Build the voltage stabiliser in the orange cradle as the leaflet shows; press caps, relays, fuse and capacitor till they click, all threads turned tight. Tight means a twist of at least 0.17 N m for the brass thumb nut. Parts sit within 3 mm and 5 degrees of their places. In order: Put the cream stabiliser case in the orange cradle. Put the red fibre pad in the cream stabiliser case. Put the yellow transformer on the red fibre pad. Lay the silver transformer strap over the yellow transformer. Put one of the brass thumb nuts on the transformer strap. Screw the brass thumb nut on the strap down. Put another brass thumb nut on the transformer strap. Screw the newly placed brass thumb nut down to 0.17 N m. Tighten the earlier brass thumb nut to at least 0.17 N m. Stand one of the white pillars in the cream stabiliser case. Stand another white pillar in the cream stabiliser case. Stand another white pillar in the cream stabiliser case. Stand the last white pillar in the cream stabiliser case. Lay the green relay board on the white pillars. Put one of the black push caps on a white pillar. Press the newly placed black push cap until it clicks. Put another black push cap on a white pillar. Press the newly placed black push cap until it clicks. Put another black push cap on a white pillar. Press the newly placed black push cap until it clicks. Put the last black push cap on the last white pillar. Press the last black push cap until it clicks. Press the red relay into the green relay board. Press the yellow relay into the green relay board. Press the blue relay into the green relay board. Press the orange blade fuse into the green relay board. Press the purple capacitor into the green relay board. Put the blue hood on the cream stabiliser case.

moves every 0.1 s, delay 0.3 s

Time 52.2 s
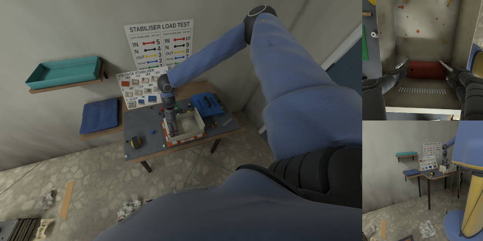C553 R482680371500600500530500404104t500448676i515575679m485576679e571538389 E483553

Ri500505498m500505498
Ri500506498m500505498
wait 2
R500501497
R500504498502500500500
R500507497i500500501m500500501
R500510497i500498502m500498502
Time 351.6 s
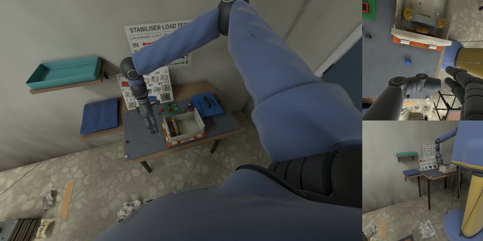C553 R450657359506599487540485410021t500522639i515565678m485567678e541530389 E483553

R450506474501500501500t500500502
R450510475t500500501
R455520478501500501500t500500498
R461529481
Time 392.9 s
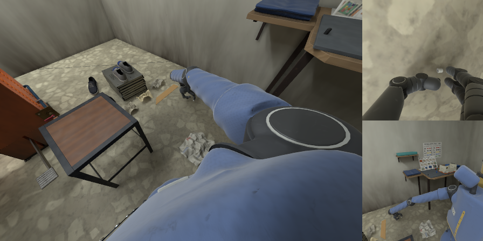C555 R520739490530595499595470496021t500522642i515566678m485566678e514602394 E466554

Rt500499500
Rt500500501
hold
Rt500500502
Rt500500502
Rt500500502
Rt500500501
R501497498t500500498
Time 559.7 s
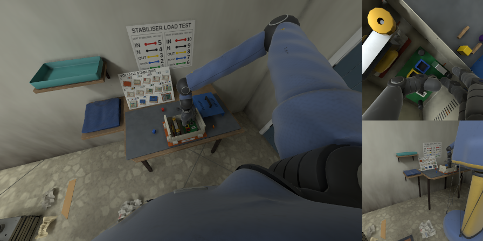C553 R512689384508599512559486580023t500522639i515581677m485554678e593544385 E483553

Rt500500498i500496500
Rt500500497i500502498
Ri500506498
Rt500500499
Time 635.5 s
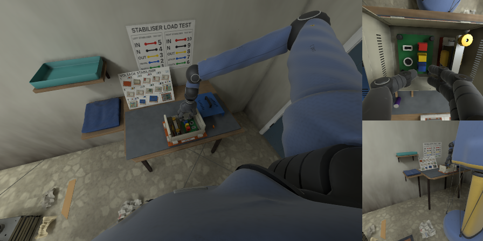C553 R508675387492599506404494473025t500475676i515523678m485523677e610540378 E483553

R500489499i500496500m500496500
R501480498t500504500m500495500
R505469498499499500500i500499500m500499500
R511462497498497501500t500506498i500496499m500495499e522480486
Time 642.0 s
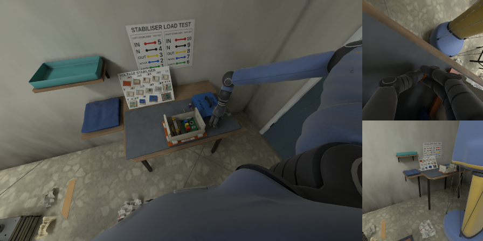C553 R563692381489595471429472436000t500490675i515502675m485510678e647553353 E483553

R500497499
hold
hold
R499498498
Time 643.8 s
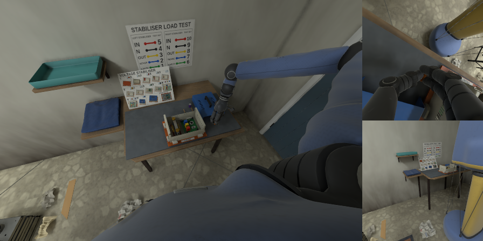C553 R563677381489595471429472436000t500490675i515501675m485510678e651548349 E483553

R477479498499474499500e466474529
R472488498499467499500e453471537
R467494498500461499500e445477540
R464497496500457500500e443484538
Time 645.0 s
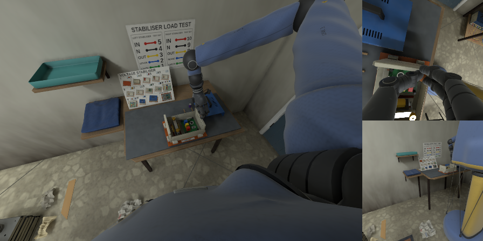C553 R533658379526595483548472417000t500490675i515501675m485510678e602524379 E483553

R492535498500489501500
R496533498500494501500
R498524498e494517504
R498516498
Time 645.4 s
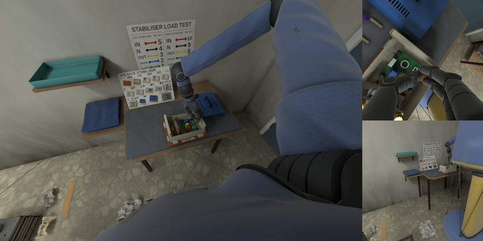C553 R524668379531595494575472440000t500490675i515501675m485510678e584524385 E483553

R498507499501500501500
hold
hold
hold
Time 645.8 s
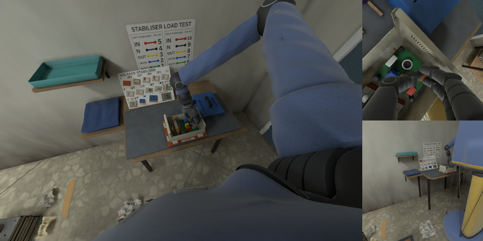C553 R523680378531595495578472444000t500490675i515501675m485510678e580531387 E483553

hold
Rt500514494m500482491
hold
hold
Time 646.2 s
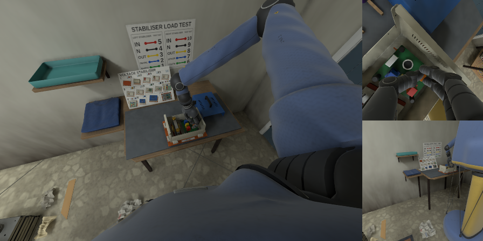C553 R523680378530595495578473444000t500490675i515501675m485510678e580531387 E483553

R499502499
R499504499501499499500
R499505499
R499504499
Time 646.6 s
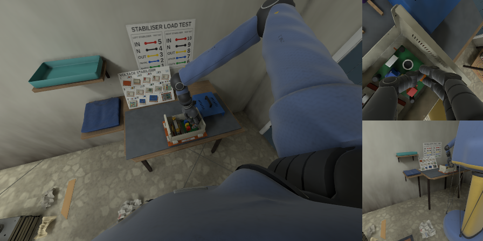C553 R523680378530595495578473444000t500490675i515501675m485510678e580531387 E483553

hold
R500500498
hold
hold
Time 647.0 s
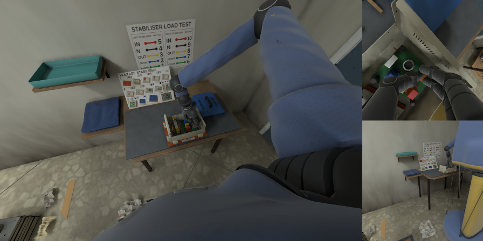C553 R523683378531595496579472445000t500490675i515501675m485510678e579533387 E483553

R500501498
R500502498
hold
hold
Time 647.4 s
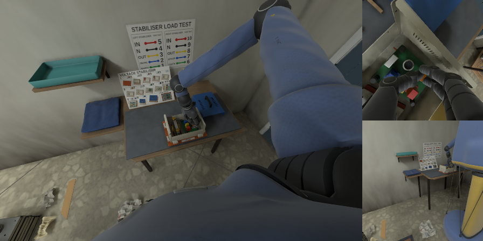C553 R523683378531595496579472445000t500490675i515501675m485510678e579533387 E483553

R500499498
R500497499
hold
R499498500
R498499499
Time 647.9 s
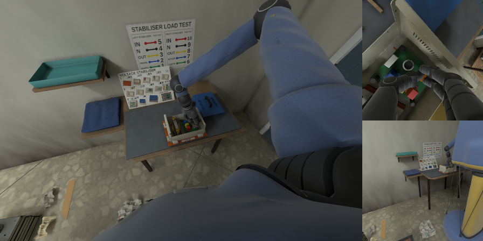C553 R523683378531595496579473445000t500491675i515501675m485510678e579533387 E483553

hold
R498499498
R499499497
R500499497
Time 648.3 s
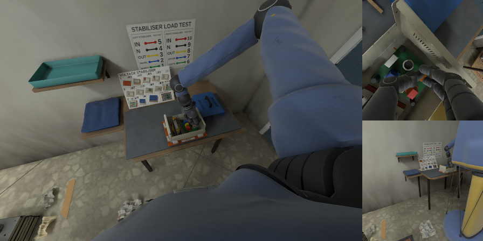C553 R523682378531595496579472445000t500490676i515501675m485510678e579533387 E483553

R501499498
R502499499
R502499500
hold
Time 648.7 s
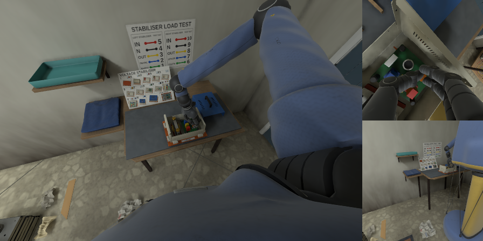C553 R523683378531595496579472445000t500490676i515501675m485510678e579533387 E483553

R500499501
R499499501
R498500500
hold
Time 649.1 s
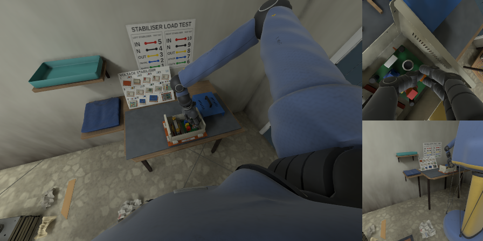C553 R523682378531595496579472445000t500490676i515501675m485510678e579533387 E483553

R499500498
hold
R500500498
hold
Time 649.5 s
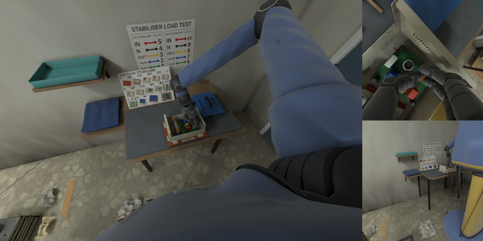C553 R523683379531595496579472445000t500490676i515501675m485510678e579533387 E483553

hold
R499501498
R499502497
hold
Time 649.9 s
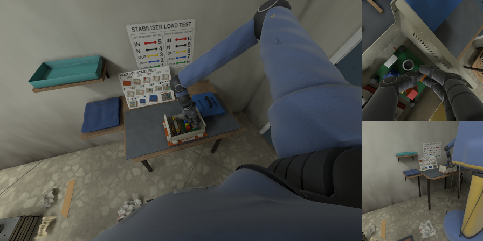C553 R523683378531595496579472445000t500490676i515501675m485510678e579534387 E483553

R500501498
hold
hold
R500503498
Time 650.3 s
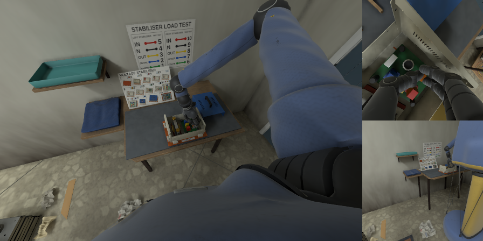C553 R523683378531595496579472445000t500490676i515501675m485510678e579534388 E483553

R500505498
R500506498
R500508498
R501508498
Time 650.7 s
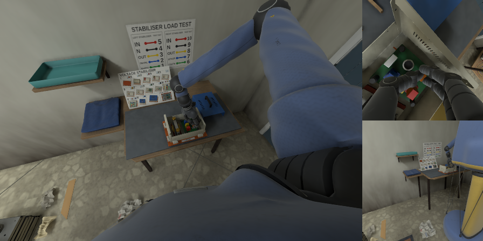C553 R523683378531595496579472445000t500491675i515501675m485510678e579534388 E483553

R501507498
Rt500515492m500484494
hold
hold
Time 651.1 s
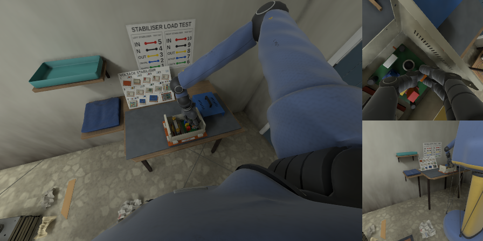C553 R523685378531595496579472445000t500491675i515501675m485510677e578535388 E483553

R500499499
hold
hold
hold
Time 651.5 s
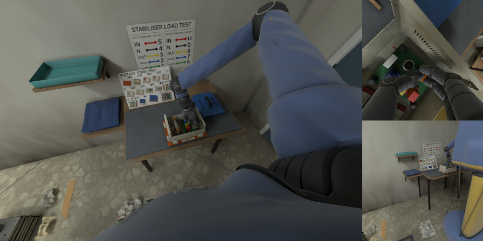C553 R523685379531595496579472445000t500491675i515501675m485511677e579536388 E483553

R499498498
hold
hold
R500499499
Rt500514492
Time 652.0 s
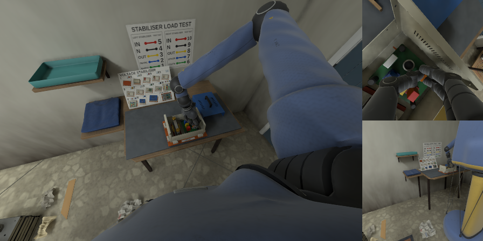C553 R523685378531595496579472445000t500491675i515501675m485511678e579535388 E483553

Rt500507497i500497499m500491497
Rt500499500i500501500m500500501
R499499499t500498500i500503500m500502500
Rt500496500i500504500m500503500
Rt500496499i500505500m500504499
Rt500494500i500509501m500504499
Rt500494501i500509502
Rt500494502i500508502m500502500
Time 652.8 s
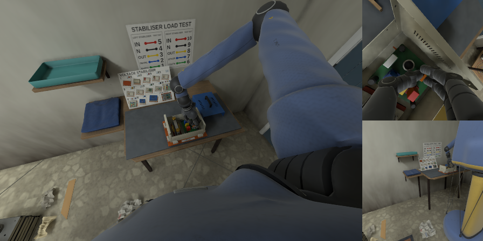C553 R523685378531595496579472445000t500488675i515504675m485513678e579535388 E483553

R499500499t500495502i500505502
R500502498t500495502
hold
R500499498t500496502
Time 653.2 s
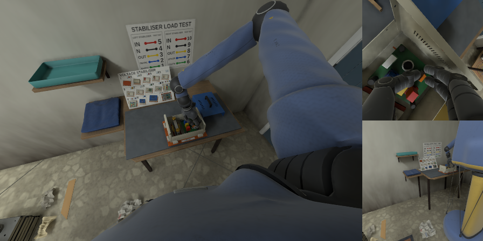C553 R523685378531595496579472445009t500483675i515513677m485516678e579535388 E483553

R500493498t500496502
R499485498
R499477499t500500501
R499471498t500503499
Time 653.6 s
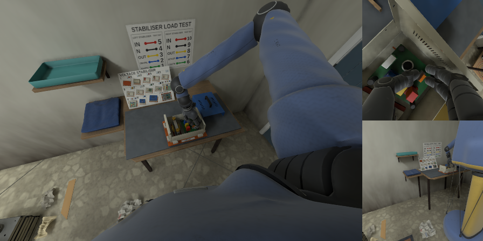C553 R523685378530595497579473444013t500481677i515516678m485517678e579535388 E483553

R500471499t500504499
R500476499
R499485499e502490498
hold
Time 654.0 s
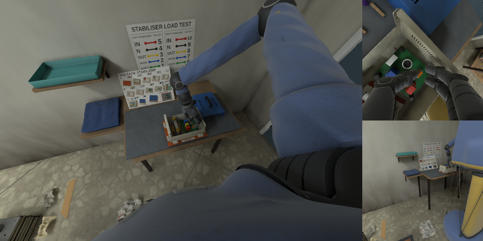C553 R523676378530595497579473445015t500479678i515516678m485517678e581530386 E483553

hold
hold
hold
R500486499t500492499i500509500m500508500
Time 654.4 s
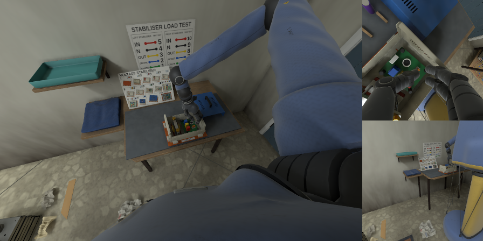C553 R523670378531595497579473445012t500482677i515516678m485517678e582525385 E483553

R500473499500501500500t500490499i500511500m500510500
R499468502500503500500
R499472507500505501500t500496500
R498480517500511502500e514491494
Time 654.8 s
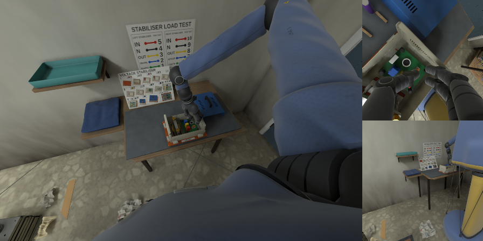C553 R523668378531595496579472445015t500480677i515517678m485518678e583524385 E483553

R498490527500517503500e516498495
R497495541501525504500e520506496
R497498552502532506500e523512496
R497498557503536506500
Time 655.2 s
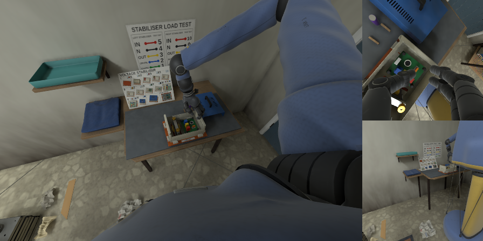C553 R523657382528596494574474438032t500472676i515526678m485526678e588518382 E483553

R498499556504536506500
R497499555506536506500
R497501555507535505500e510517500
R497508549506532504500e504519502
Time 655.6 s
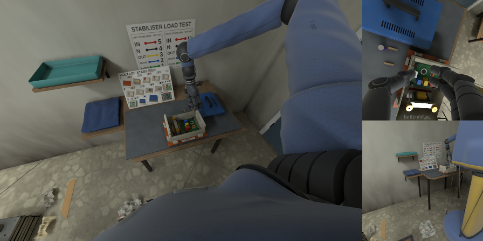C553 R522656402517598485542480412032t500472676i515526678m485527678e595521381 E483553

R496518541506527503500e500523504
R497530532506522502500e498528505
R497538524505516502500e495531506
R498541514503510501500e493531506
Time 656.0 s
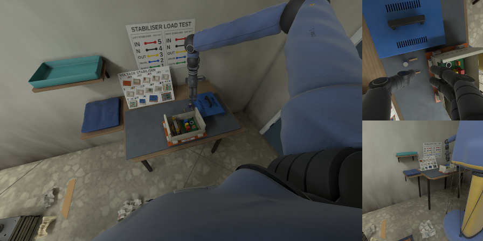C553 R520658425503599487495487401032t500472676i515527678m485527678e599528381 E483553

R499537506503505501500e495526504
R499529500
R499518498
R499508498501500500500
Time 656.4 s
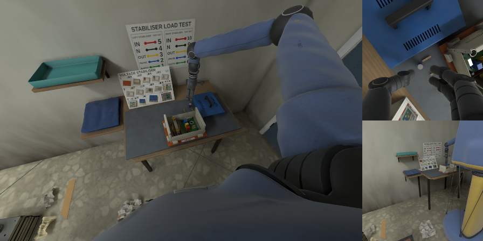C553 R520673437498600491470491405032t500472676i515527678m485527678e597539383 E483553

hold
hold
hold
hold
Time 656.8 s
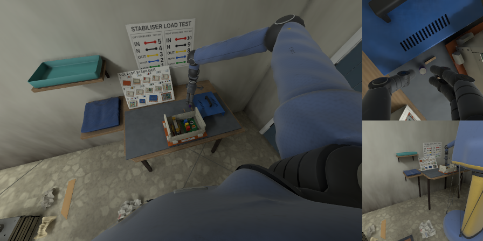C553 R520682437498600493468493405032t500472676i515527678m485527678e596544383 E483553

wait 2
R499506499
R498514499
R498517499
R499514499
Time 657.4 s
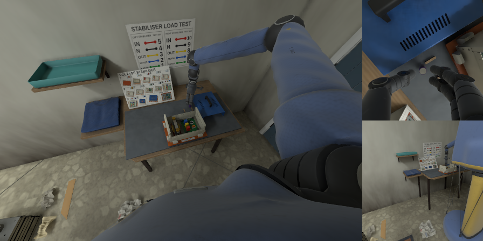C553 R520682437498600493468493405032t500472676i515527678m485527678e596544383 E483553

R500507499
hold
hold
hold
